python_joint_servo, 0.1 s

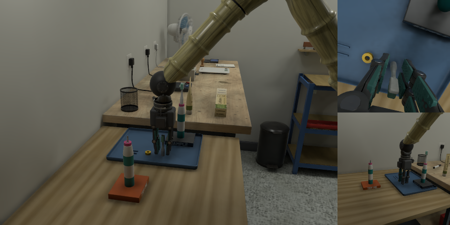R joints 145 5 -4 103 -3 -42 100, 739 -299 39, -1 0 -100, -97 24 1, 28. Torso joints 505. Camera 793 611 514, -7 -93 -35, -100 8 1
arm.servo_j([2.533, 0.091, -0.074, 1.805, -0.049, -0.731, 1.742])
arm.gripper.move(0.028)
torso.move(0.505)

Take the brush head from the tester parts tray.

arm.servo_j([2.525, 0.091, -0.074, 1.807, -0.048, -0.717, 1.741])
